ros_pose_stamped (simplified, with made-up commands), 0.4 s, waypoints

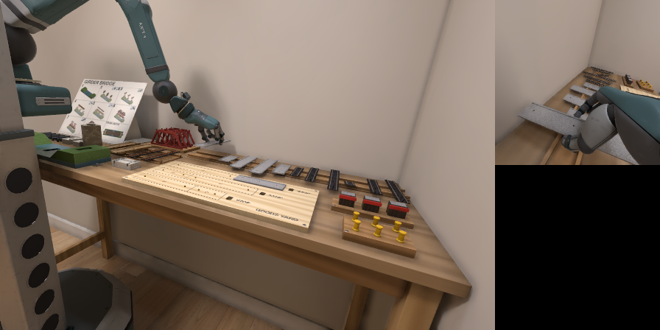R 244 -536 69, 48 -19 -85, -31 -95 4, 24, tips 15 19 124, 15 72 125, 6 44 67. Base. Camera -588 -678 226, 96 1 -27, 4 -100 8
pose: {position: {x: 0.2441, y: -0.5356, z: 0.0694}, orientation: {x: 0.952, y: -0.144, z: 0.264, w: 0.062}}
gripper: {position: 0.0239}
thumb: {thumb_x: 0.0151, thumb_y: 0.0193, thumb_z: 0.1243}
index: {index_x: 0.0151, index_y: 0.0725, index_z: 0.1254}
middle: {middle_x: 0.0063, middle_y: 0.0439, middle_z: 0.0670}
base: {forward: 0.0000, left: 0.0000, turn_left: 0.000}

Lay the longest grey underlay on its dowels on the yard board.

pose: {position: {x: 0.2532, y: -0.5323, z: 0.1116}, orientation: {x: 0.983, y: -0.037, z: 0.173, w: 0.058}}
gripper: {position: 0.0085}
thumb: {thumb_x: 0.0161, thumb_y: 0.0254, thumb_z: 0.1233}
index: {index_x: 0.0156, index_y: 0.0678, index_z: 0.1247}
middle: {middle_x: 0.0064, middle_y: 0.0438, middle_z: 0.0675}
